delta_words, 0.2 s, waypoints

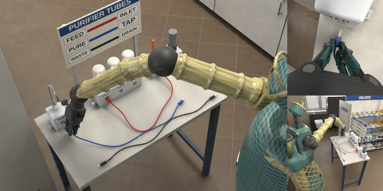R -402 1645 1177, -30 94 -15, 76 33 55, 15. Camera 1707, -3 77 64, 100 3 0

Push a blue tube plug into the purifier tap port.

R left 2 away 2 cw 1 close 15
